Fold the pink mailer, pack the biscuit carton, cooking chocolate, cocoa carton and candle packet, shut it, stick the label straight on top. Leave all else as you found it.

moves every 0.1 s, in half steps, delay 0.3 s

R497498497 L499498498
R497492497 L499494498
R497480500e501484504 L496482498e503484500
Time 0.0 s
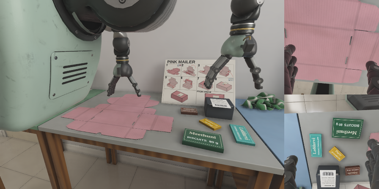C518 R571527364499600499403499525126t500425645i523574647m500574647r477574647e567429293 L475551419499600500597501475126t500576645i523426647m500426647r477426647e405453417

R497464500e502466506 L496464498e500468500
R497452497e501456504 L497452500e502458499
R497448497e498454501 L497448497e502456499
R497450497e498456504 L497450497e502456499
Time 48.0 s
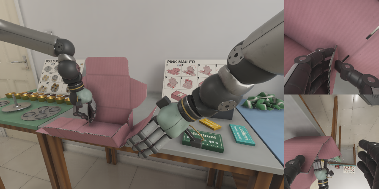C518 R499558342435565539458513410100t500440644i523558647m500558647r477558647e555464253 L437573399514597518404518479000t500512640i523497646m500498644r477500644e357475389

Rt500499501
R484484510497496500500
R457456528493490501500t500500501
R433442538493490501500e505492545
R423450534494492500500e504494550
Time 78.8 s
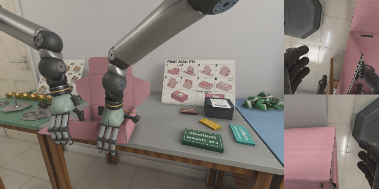C518 R468581367487599511481509402100t500440645i523558647m500558647r477558646e531471324 L435569362514599496519501598087t500554644i523450647m500450647r477450647e364465390

L499500501t500497500
hold
hold
Rt500507503 L493498507
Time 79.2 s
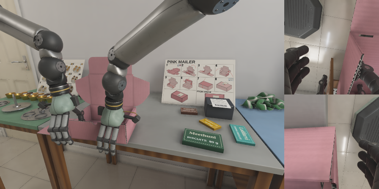C518 R468581367487599511481509402100t500440645i523558647m500558647r477558646e531471324 L435569362514599496519501598085t500553645i523450647m500450647r477450647e363464390

L470482535501498493500
L445466563504498484500
Rt500507502 L421460559510496476500t500499500
L405460541513492470500t500501500e319484462
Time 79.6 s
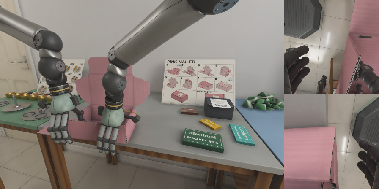C518 R468581367487598512481509402100t500440645i523558647m500558647r477558646e531471324 L432568366515599496519501598084t500551645i523450647m500450647r477450647e358463391

L405466524510490468500e315488438
L409472514510488468500e321500413
Rt500506501 L411492507511488466500e328518386
L408528504510488465500
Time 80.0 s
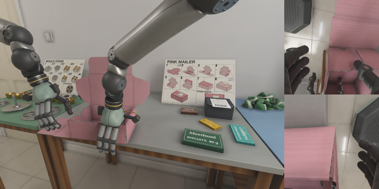C518 R468580367487599512481509402100t500441646i523558647m500558647r477558646e531471324 L416560375533594504514491599083t500551645i523450647m500450647r477450647e331460387

L405556501510490465500
Rt500506501 L404572500513490465500
L409578500513490468500
L415584500513490470500
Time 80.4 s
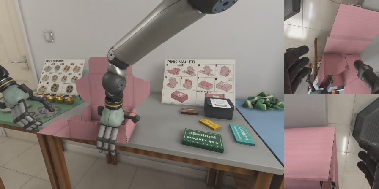C518 R468581367487599512480509402100t500440645i523558647m500558647r477558646e531471324 L397561376555582514501482598084t500552645i523450647m500450647r477450647e295463363

L432592497511492475500
L465604496507496484500e532570527
L511596492e542584528
L562566483e545574528
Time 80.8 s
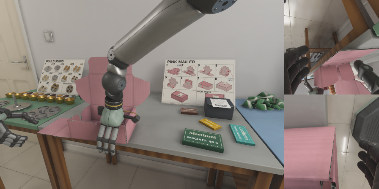C518 R468581367487599511480509402100t500440645i523558647m500558647r477558646e531471324 L378578377571566526489474596084t500552645i523450647m500450647r477450647e283468346

L576522483
L550474490
Rt500505502 L521444496497502500500
L510430504493508501500
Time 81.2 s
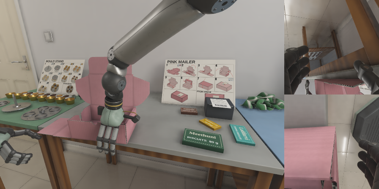C518 R468581367488599511480509402100t500440645i523558647m500558647r477558646e531471324 L386595374574561528486473595084t500552645i523450647m500450647r477450647e292485353

L514420506489514503500
L521412502486516503500
L531406500484516501500
L544406502484516501500t500501500
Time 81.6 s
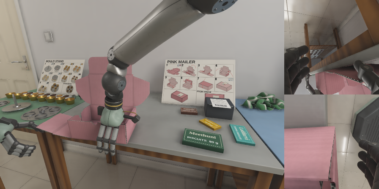C518 R468581367488599511480509402101t500440645i523558647m500558647r477558646e531471324 L389580374575563522492477597084t500552645i523450647m500450647r477450647e287476351

L557412500486518503500
L566424499486516503500
L579434498489512503500e534492551
L586450493493508501500e546498561
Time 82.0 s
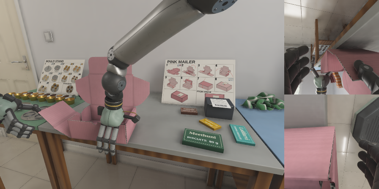C518 R468581367488599511480509402101t500440645i523558647m500558647r477558646e531471324 L396563374575565508502486599084t500552645i523450647m500450647r477450647e284468349

L585464492496506501500
L578480488497504500500t500501500
L572492488503498506500
L565508486511492517500
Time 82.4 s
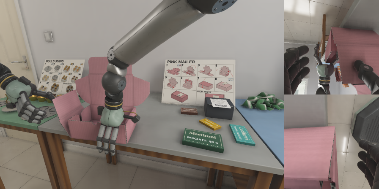C518 R468581367487599511480509402100t500440645i523558647m500558647r477558646e531471324 L412550372574567497509493599084t500552645i523450647m500450647r477450647e291467358

L561520493523484523500
L557532500538474521500e599534560
Rt500505501 L554540509548468517500e611554550
L545544506542472520500e627552546
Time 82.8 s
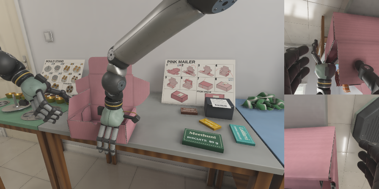C518 R468581367488599511480509402100t500440645i523558647m500558647r477558646e531471324 L427550370569573504507488599085t500553645i523450647m500450647r477450647e303470370

L533544502527484527500e629542536
L528536509507500530500t500499500e614518527
L520526526481512532500e580482524
Rt500506502 L510520535464516538500
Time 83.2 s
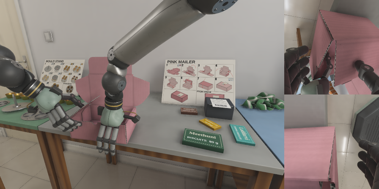C518 R468581367487599511480509402100t500440645i523558647m500558647r477558646e531471324 L437558372553575539492459591086t500553645i523450647m500450647r477450647e327479382

L501520530459516541500
L497522517457514542500
L494522511462508544500e590468509
L494520508466506542500t500499501e599472503
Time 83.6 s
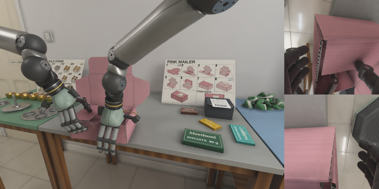C518 R468581367487599511481509402101t500440645i523558647m500558647r477558646e531471324 L440564376535591523509472596085t500553645i523450647m500450647r477450647e346478387

L496522504474502537500e592478496
L496522501483500528500t500498501e578480493
L496512501490500516500t500498500
hold
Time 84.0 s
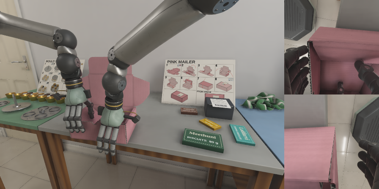C518 R468581367487599511481509402100t500440645i523558647m500558647r477558646e531471324 L439569378504600495519504598085t500553645i523450647m500450647r477450647e368470389

hold
hold
L497516500501500510500e535494493
Rt500507502 L496530499501500518500e565490486
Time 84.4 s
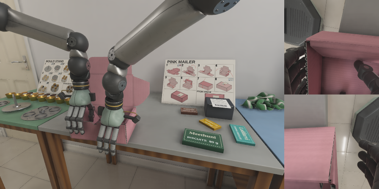C518 R468581367487598511481509402101t500440645i523558647m500558647r477558646e531471324 L439570378497600491519509598084t500552645i523450647m500450647r477450647e374468388

L494532500503500520500e565490483
L489526503504500516500e548490486
L480520506500498508500e517496494
L473514507497498503500
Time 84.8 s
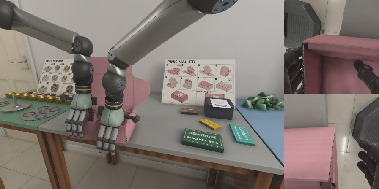C518 R468581367487598511481509402101t500440645i523558647m500558647r477558646e531471324 L438575378486599493519510598084t500551645i523450647m500450647r477450647e384467386

L470506507
L465504507497498503500
L463500508t500501500
L463498508
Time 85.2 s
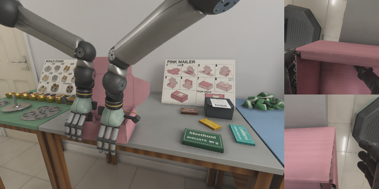C518 R468581367487598511481509402101t500440645i523558647m500558647r477558646e531471324 L435577378484598493519510598084t500551645i523450647m500450647r477450647e386466386

Rt500508502 L467496507
L477496506
L480500506
L484504504
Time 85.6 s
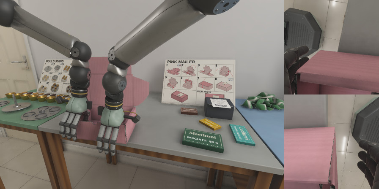C518 R468581367487598511481509402101t500439645i523558647m500558647r477558646e531471324 L430577380483598492519511598084t500552645i523450647m500450647r477450647e381465387

Rt500509502 L486508503
L490512501
Rt500510502 L501508499501496501500
L514496497503496500500
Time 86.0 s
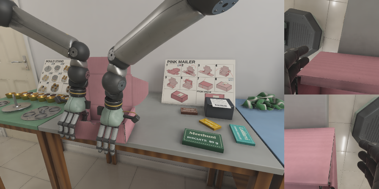C518 R468581367486598511482509402102t500438645i523558647m500558647r477558646e531471325 L429577380483598492520511597085t500552645i523450647m500450647r477450647e379465388

L516468496511498494500
L510440496524500487500
Rt500510502 L500432494537502480500
L492438491544504476500
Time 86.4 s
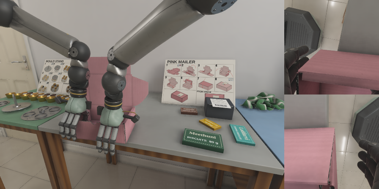C518 R467581367487598511482509402102t500439645i523558647m500558647r477558646e531471325 L430576380484599495518508598085t500552645i523450647m500450647r477450647e381465387

Rt500511502 L483462494533504476500
L479484498517502483500
L486496503507500490500
L496500501
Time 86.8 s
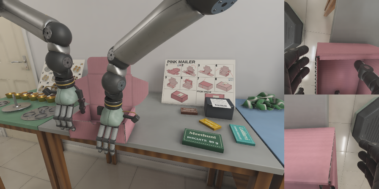C518 R467581367487598511482509402101t500439645i523558647m500558647r477558646e531471325 L430563379499597522520478596085t500552645i523450647m500450647r477450647e374456389

Le504496501
Rt500511502
hold
L500500500
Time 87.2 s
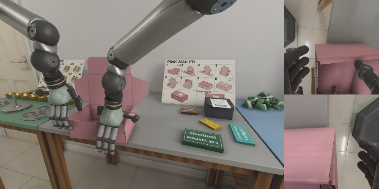C518 R468581367487598511482509402101t500439645i523558647m500558647r477558646e531471325 L427562379506596527518472594085t500552645i523450647m500450647r477450647e368455390

Rt500512502 L496498501501498501500
L493498501503498500500
L496504501
L499512499
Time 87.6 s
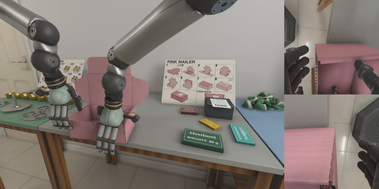C518 R468581367487598511482509402101t500439645i523558647m500558647r477558646e531471325 L427562379505596527518472594085t500552645i523450647m500450647r477450647e368454390

L499514499
L500516500
L500518500t500498501
L500518500t500497501
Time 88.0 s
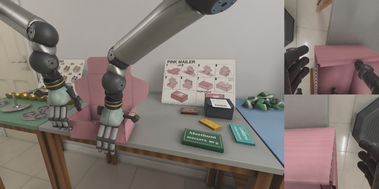C518 R468581367487598511482509402101t500439645i523558647m500558647r477558646e531471325 L426563379506596529517470594086t500554644i523450647m500450647r477450647e368455390

L499516501t500496501
hold
Rt500513502 Lt500495502
Lt500494502
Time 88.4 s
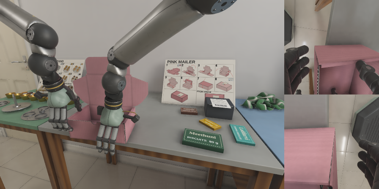C518 R468581367487598511482509402101t500439645i523558647m500558647r477558646e531471325 L426563379506595531517468593088t500555644i523450647m500450647r477450647e369456390

R507520490 L499512501
R504508496 L497500503t500493502
R500494500 L496486501
R499480501 L504476499t500494501
R501466501494500500500 L511474494
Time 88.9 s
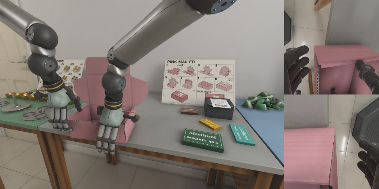C518 R468580368487599510482508402100t500440645i523558647m500558647r477558646e531471325 L426563380506595531517468593086t500553645i523450647m500450647r477450647e369455390

R518452516506502497500t500499500 L527492490499500490500t500501499
R534450528514504494500t500492499 L538514490499500482500t500503499
R527468530511502494500t500491498 L531526500494500486500t500504499
R511490523 L521528510490500490500
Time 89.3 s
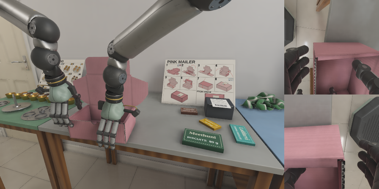C518 R469574370487599509481507402090t500450647i523558647m500558647r477558646e532467325 L430560379508595529517470594081t500548646i523450647m500450647r477450647e369453390

R503500520t500496499 L511520517492502494500
R504500521500502500500e490492513 L506506523
R508498534500504500500e486494517 L508500537e493492501
R514498551500504500500 L512498555500504500500
